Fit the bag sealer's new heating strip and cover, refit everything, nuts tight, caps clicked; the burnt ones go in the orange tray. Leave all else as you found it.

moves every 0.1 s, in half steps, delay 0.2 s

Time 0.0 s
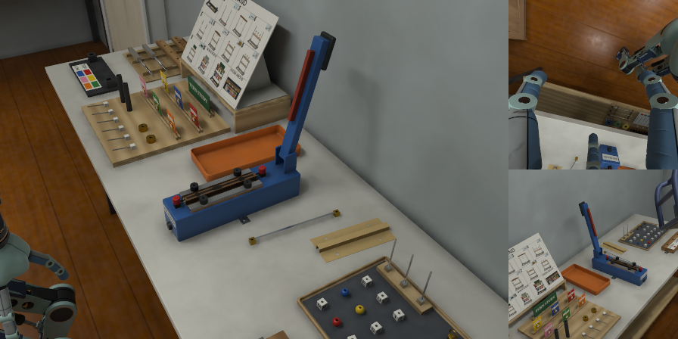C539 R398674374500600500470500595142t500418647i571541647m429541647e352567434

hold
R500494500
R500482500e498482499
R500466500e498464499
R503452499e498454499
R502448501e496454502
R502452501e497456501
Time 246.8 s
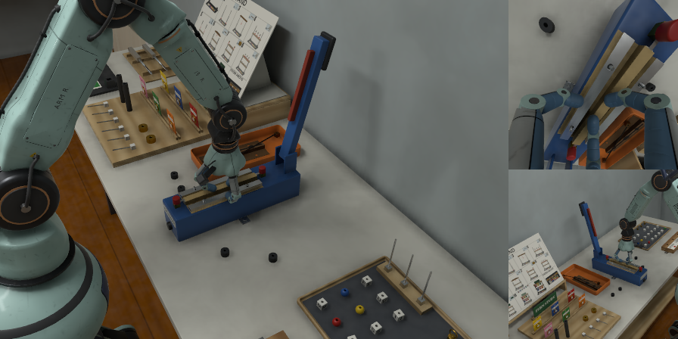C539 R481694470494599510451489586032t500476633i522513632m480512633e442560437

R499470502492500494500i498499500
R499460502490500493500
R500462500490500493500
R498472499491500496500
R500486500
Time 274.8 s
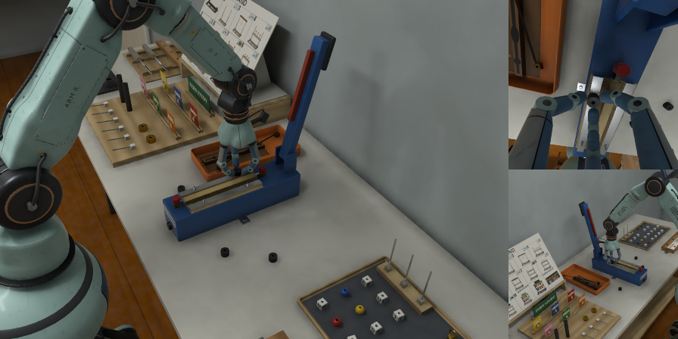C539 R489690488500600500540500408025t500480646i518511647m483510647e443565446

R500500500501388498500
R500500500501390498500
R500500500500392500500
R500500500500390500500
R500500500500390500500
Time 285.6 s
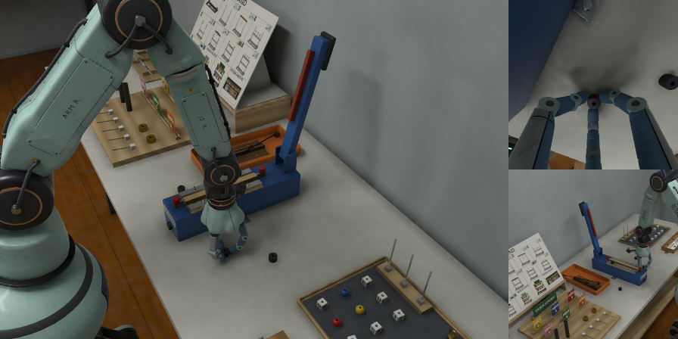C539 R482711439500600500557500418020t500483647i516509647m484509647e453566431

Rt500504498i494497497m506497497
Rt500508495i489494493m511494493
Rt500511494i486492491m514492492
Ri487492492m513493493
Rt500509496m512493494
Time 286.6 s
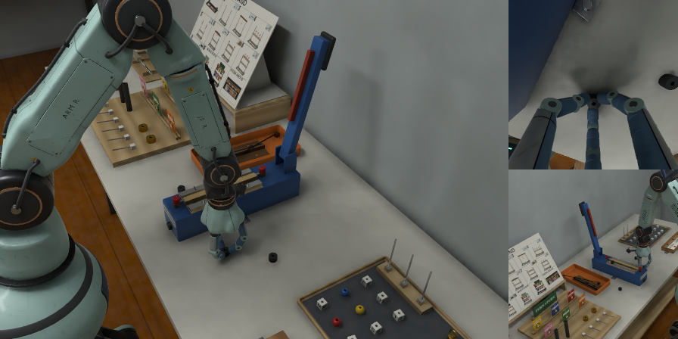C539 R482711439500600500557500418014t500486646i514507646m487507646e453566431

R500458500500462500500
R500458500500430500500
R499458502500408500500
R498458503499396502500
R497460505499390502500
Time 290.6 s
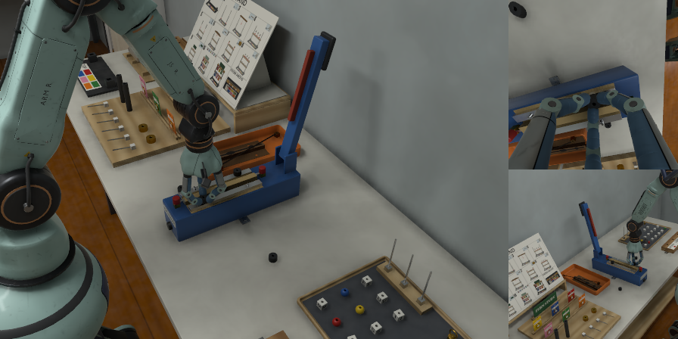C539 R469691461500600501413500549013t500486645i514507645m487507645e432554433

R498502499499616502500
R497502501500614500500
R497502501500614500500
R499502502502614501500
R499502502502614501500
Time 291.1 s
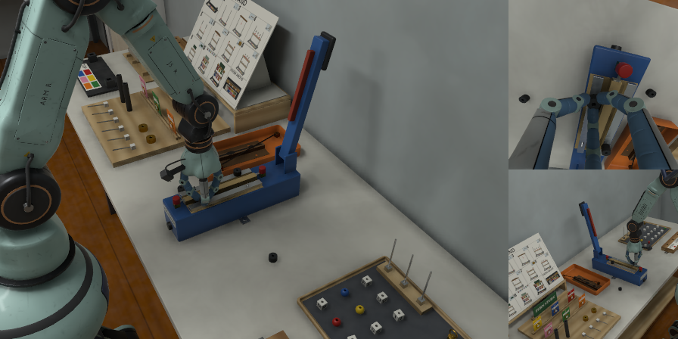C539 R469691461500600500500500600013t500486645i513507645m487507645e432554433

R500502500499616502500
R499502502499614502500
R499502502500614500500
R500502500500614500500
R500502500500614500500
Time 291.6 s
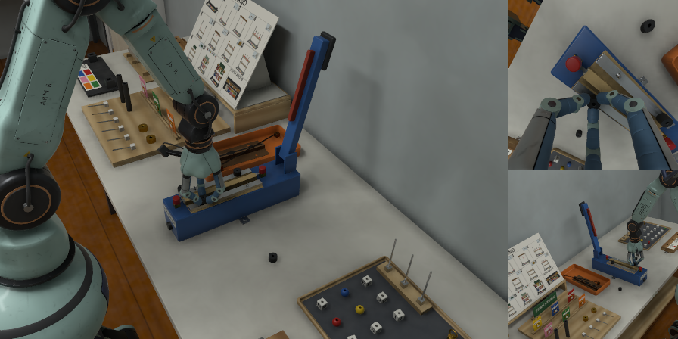C539 R469691461500600500586500551013t500486645i513507645m487507645e432554433

R502502501500614500500
R502500501500614500500
R502502501502614501500
R502502501502614501500
R500500500500612500500
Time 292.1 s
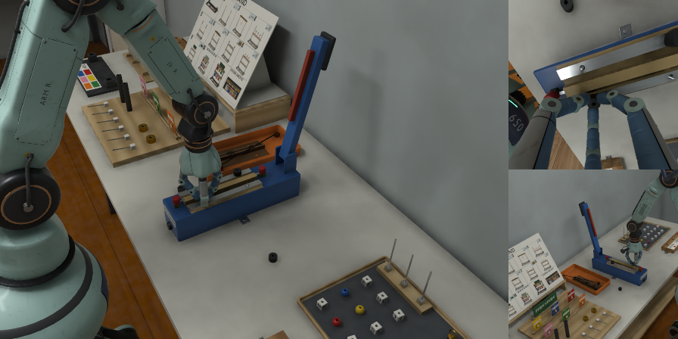C539 R469691461500600500586500450013t500486645i513507645m487507645e432554433

R501502498500612500500
R501502498500614500500
R501500498499614502500
R501502498499612502500
R501502498499608502500
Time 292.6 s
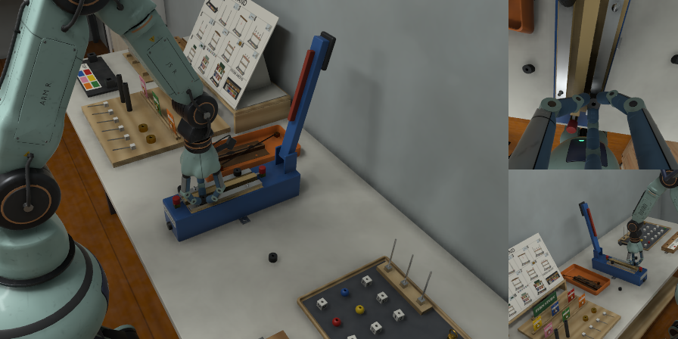C539 R469691461500600501499501400013t500486645i514506645m488507645e432554433

R501500498500590500500
R501502498500564500500t501513493i482491490m515492491
R499502497500534500500t500505498i494497497m506497497
Rt500499500i501500500m499500500
Rt500497500i503501500m498502500
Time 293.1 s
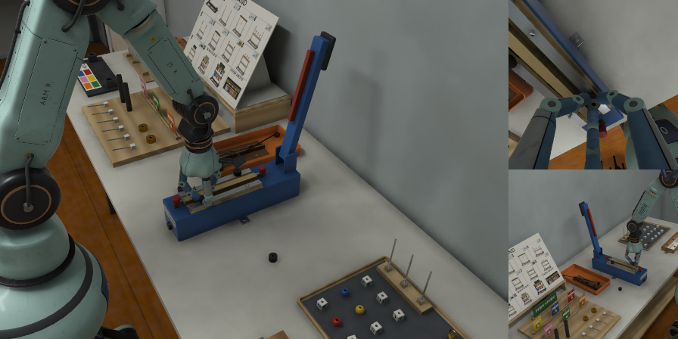C539 R469691461500600501434501425014t500486646i514507645m487507645e432554433

R500502500499500502500
Ri502501500m499501500
R500500500500496500500i501501500
R501496498500476500500
R500492500500450500500
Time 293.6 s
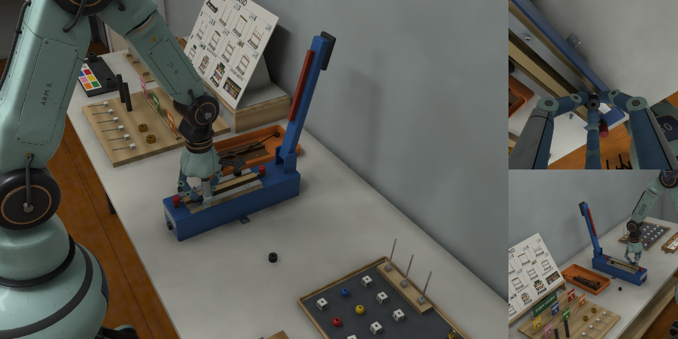C539 R469691461500600500434500425020t500483646i517508646m485508645e432554433

R500494500500420500500
R500498500501396498500
R500500500501388498500t500498500i500501500m499501500
R498500499500384500500
R498500499500384500500
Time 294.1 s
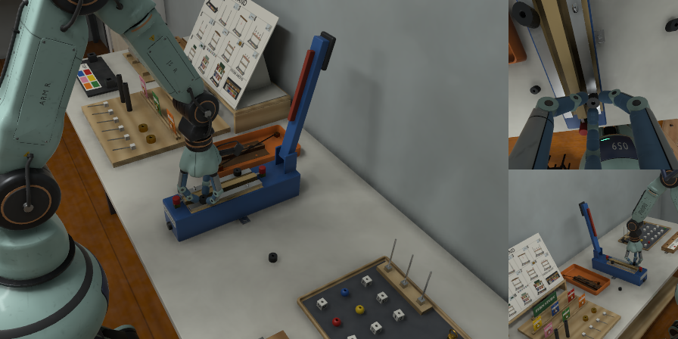C539 R469690461500600500505500400020t500482646i517508646m484509645e431554432

R500500500500386500500t500499501i501501501m499501501
R500500500500384500500t500499501m499501501
R500500500500384500500t500499501i501501501m499501501
R500500500501386498500t500499500
R500500500501386498500
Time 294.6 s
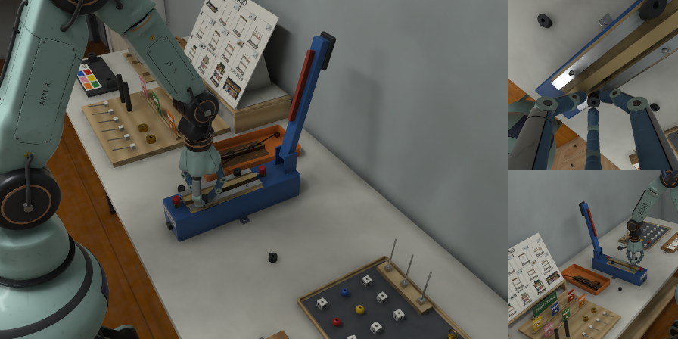C539 R469690461500600500590500457024t500480647i518510646m483510646e431554432

R500500500500384500500m499500500
R502500501500384500500
R502500501500384500500
R500500500500384500500
R498500499500384500500
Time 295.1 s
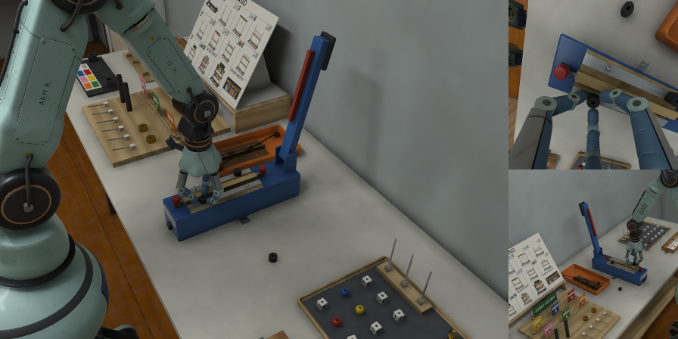C539 R469690461500600500581500559025t500479646i518510647m482510646e431554432

R500500500500384500500
R500500500500386500500
R500500500500386500500
R500500500501384498500
R500502500501388498500t500504500i496498500m504498500
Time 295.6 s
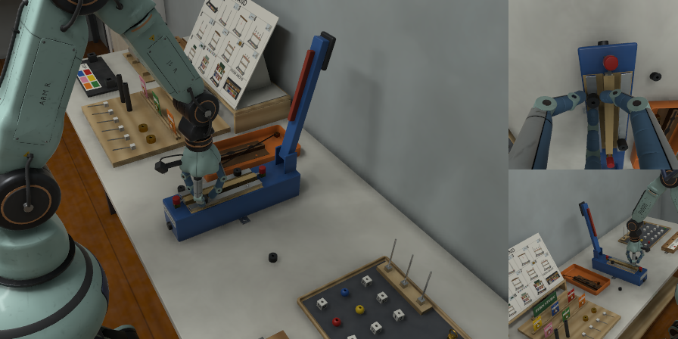C539 R469690461499600500487500599025t500479646i518510647m482510646e431554432

R500502500498408499500
R500504500498434499500t500504500i495498500m504498500
R500504500500464500500t500504500i495498500m504498500
Rt500502500i499499500m504498500
Rt500506497i492494495m509495495
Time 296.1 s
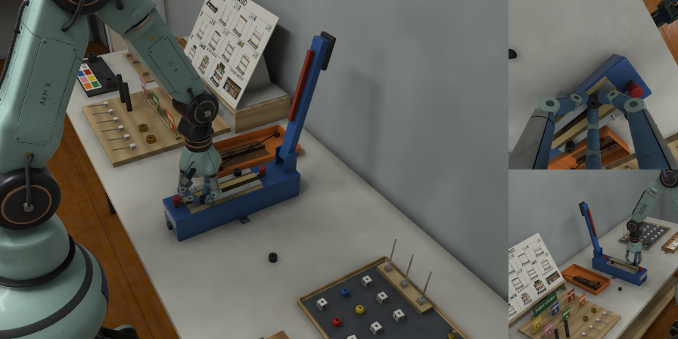C539 R469690461500600500424500565017t500483647i514508647m485508647e431554433

Rt500513493i483489489m517490489
R500500500500504500500t500515491i480488486m520489486
R500500500500524500500m519490488
R500500500500550500500m519491488
R498498499500580500500t500514493i480488487m520491488
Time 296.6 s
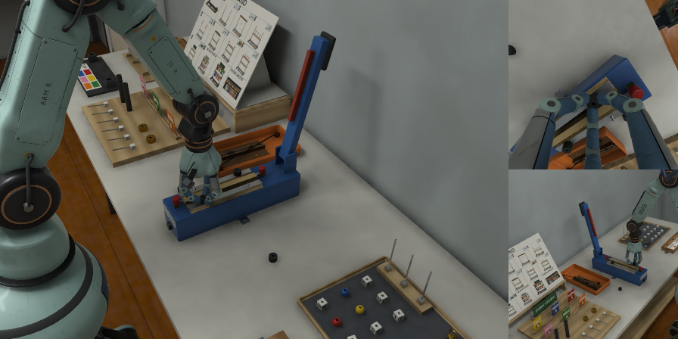C539 R469691461500600500429500570013t500485645i512507646m487506646e432554433

R498498499500602500500t500515492m520490487
R500498500500612500500t500516491i479487485m521490486
R500498500500614500500i478487484m522489485
R498498499500616500500m522489486
R498498499500616500500
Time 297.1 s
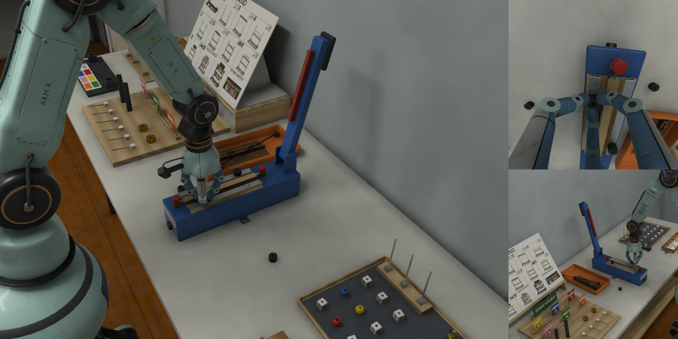C539 R469691461500600500512500599013t500485645i512507646m487507645e432554433

R500498500502616501500
R500498500502616501500
R500498500500614500500
R500498500499614502500
R500498500500614500500
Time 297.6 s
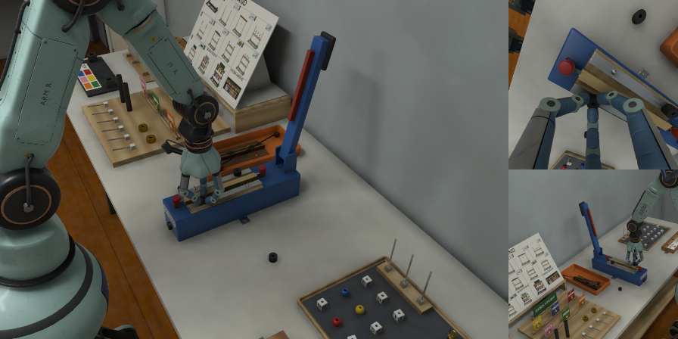C539 R469691461500600500593500536013t500485645i512507646m487506645e432554433

R500498500500616500500
R500498500500616500500
R500498500500616500500
R500498500500616500500
R500498500500616500500
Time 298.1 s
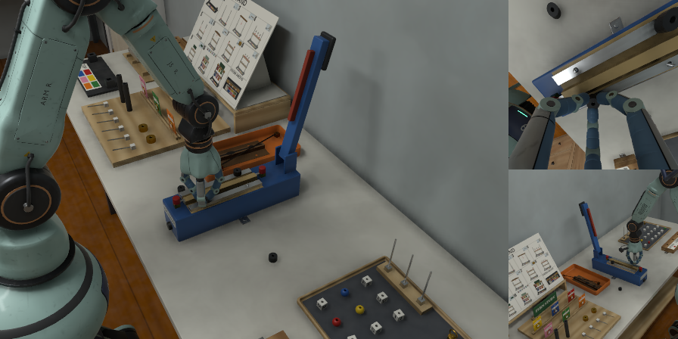C539 R469691461500600500576500436013t500485645i513507646m487506645e432554433

R500498500500616500500m522490486
R500498500500616500500
R500498500500616500500
R500498500500612500500
R500498500500592500500
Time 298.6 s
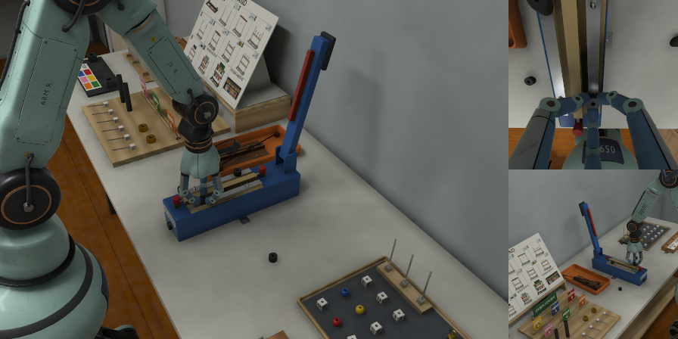C539 R469691461500600500480500402013t500485645i513507646m487507645e432554433

R500498500500566500500t500512494i483490489m517493490
R500498500500536500500t500504498i494496497m506497497
Rt500499500i501500500m499500500
Rt500497500i502502500m497501500
Rt500497500i502502500
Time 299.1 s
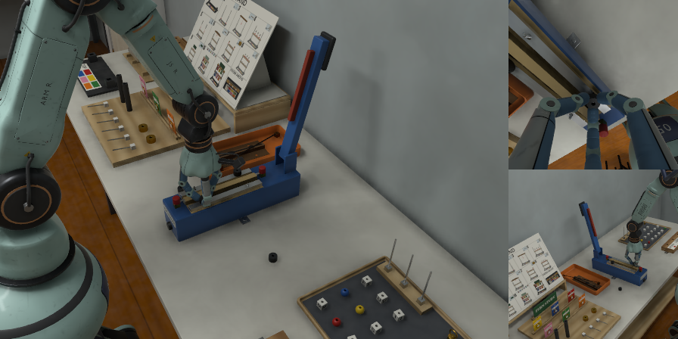C539 R469691461500600500434500425015t500484646i514507646m487507646e432554433

hold
Rt500500499
Rt500499500i502501500m498501500
R500500500500496500500t500499501m498502501
R500498500500476500500t500498501i502501500m498502501
R500496500500452500500
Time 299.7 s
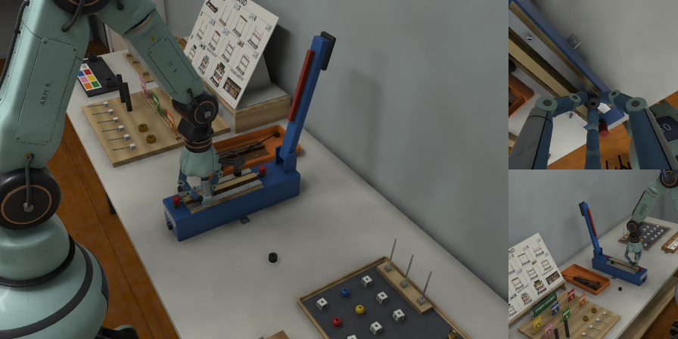C539 R469690461500600500434500425021t500481645i516509646m484508646e431554433

R500496500500422500500
R500498500500396500500
R500500500500386500500
R500500500500384500500t500499500
R500500500500384500500
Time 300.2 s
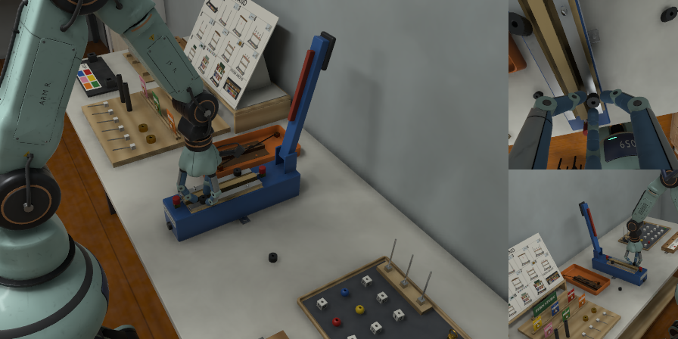C539 R469690461500600500494500400025t500480646i518510646m483510646e431554432

R501500498500384500500
R501500498500386500500
R500500500500386500500
R500500500500386500500
R500500500500384500500
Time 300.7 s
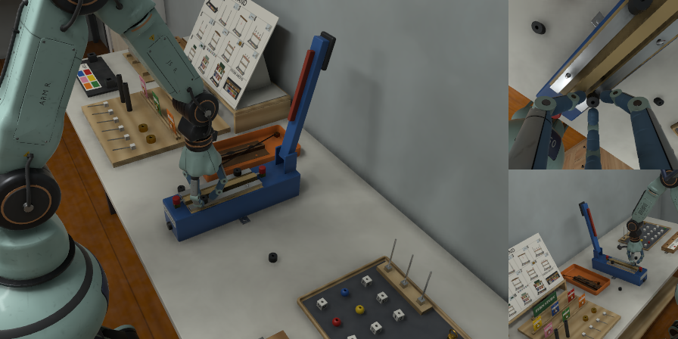C539 R469690461500600500585500447025t500479646i518510646m483510646e431554432

R500500500500384500500
R500500500500384500500
R500500500500386500500
R500500500500384500500
R500500500500386500500
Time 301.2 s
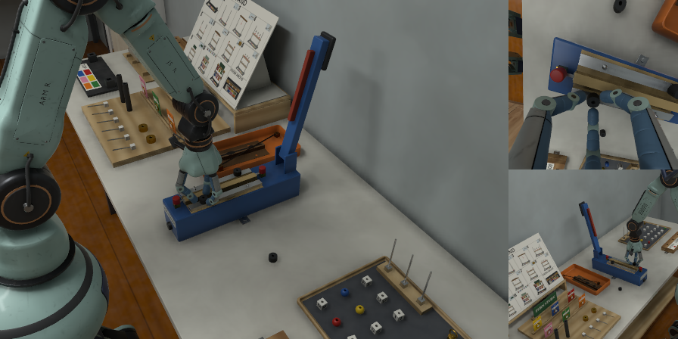C539 R469690461500600500587500550025t500479646i518510646m483510646e431554432

R500500500500386500500
R500500500500384500500
R500500500500384500500
R500500500500384500500
R500502500500390500500t500504500i496498500m504498500
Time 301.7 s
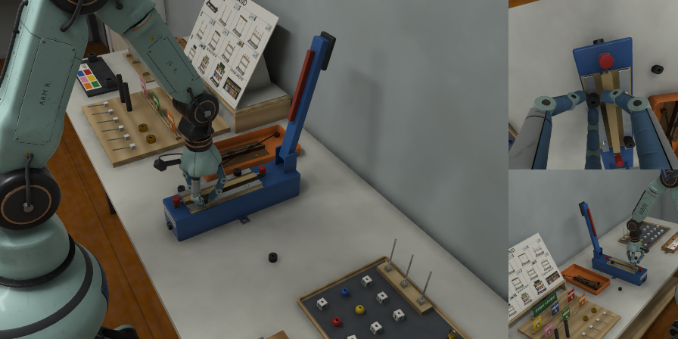C539 R469690461500600500497500600025t500479646i518510646m483510646e431554432

R500504500501408498500
R500504500501432498500m504498500
R498502499500464500500t500504500i496498500m504498500
R500502500500488500500t500504500i496498500m501500500
Rt500502500i499499500
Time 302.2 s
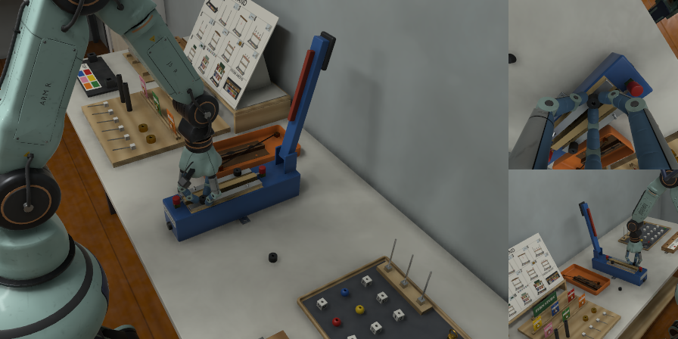C539 R469690461500600501425500566018t500483646i514509646m485508647e432554433

Rt500505497i492495495m510495495
R500500500500504500500t500512493i483490488m519490488
R500500500500524500500t500515492i480488487m522488486
R500500500500550500500t500511494i484491490m518491489
R498500499500580500500m517492491
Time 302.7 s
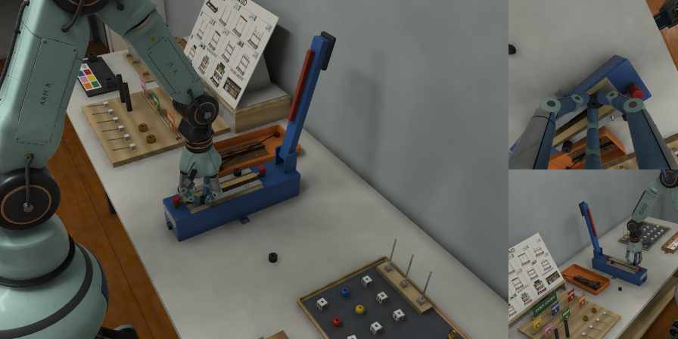C539 R469691461500600501426500567014t500485645i513507646m487507646e432554433

R498500499499604502500
R500500500499614502500t500512494i483490490m518491490
R500500500500616500500t500514493i481489488m521490487
R498500499500614500500t500515492i478488486m522489486
R500500500500616500500t500516491i477488485m523488485
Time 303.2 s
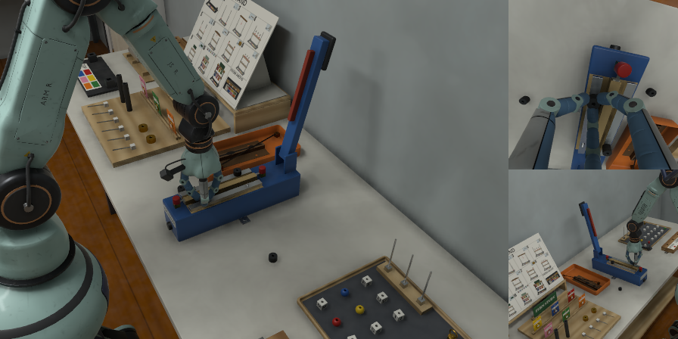C539 R469691461500600500501500600013t500485645i513507646m487506646e432554433

R500500500499616502500
R500498500500616500500
R500498500500616500500
R500500500500616500500
R500500500502614501500
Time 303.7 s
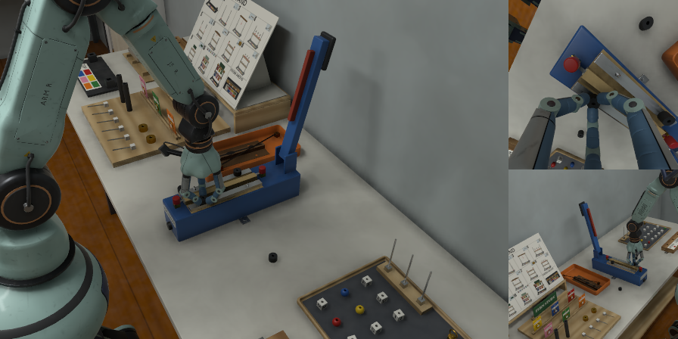C539 R469691461500600500589500546013t500486645i513507646m487506646e432554433

R500500500502616501500
R500500500500616500500
R500498500500616500500
R500498500500614500500
R500500500500614500500
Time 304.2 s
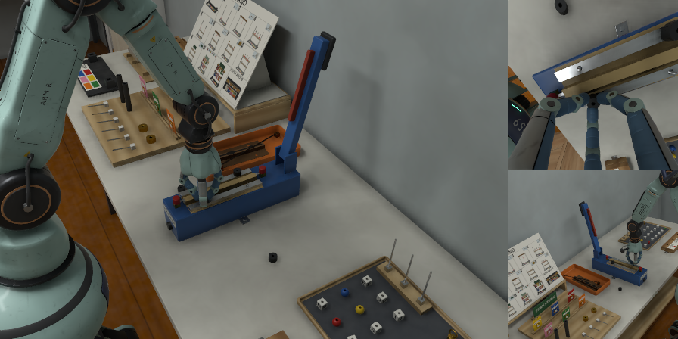C539 R469691461500600500583500444013t500486645i513507646m487506646e432554433

R500500500500614500500i477488484m523490485
R500500500500616500500
R500500500499616502500
R501500498500612500500
R501500498500594500500
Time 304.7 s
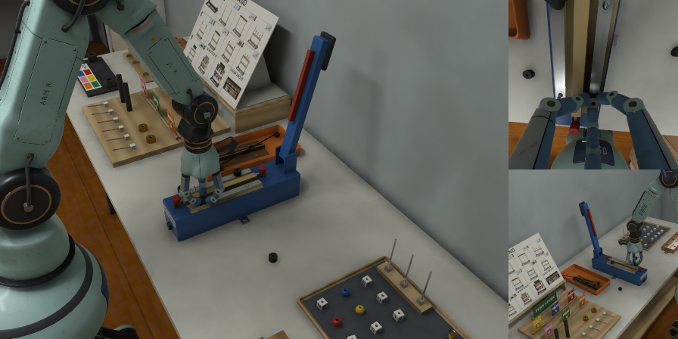C539 R469691461500600500501500400013t500486645i513507646m488506646e432554433

R500498500500568500500t500512494i482491489m518492490
R501498498500536500500t500504498i494497497m506497497
R501500498500512500500t500499500i501500500m499501500
Rt500497500i503501500m498502500
Rt500497500i503502500m498502500
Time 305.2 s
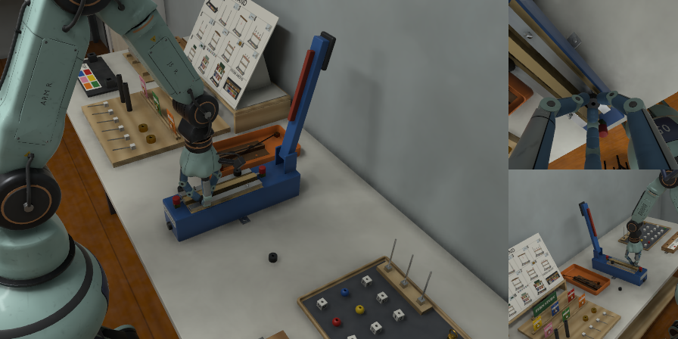C539 R469691461500600500434500425014t500485646i513507646m486507646e432554433

Ri502501500
hold
Rt500501500
R500498500500496500500
R500496500500476500500
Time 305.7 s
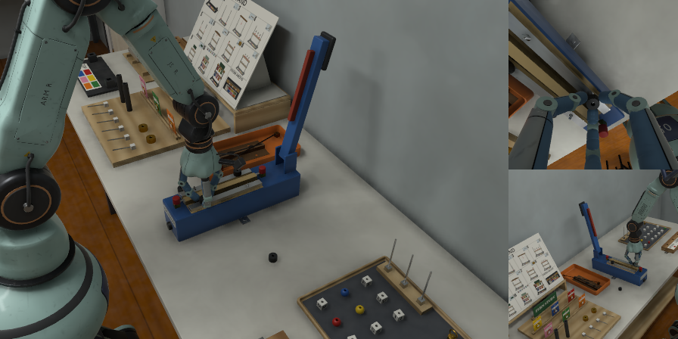C539 R469691461500600500434500425021t500481646i516509646m484508646e432554433

R500494500500450500500
R500496500500420500500
R500498500500398500500
R500500500500388500500t500499500i501501500m498501500
R500500500500386500500t500498500
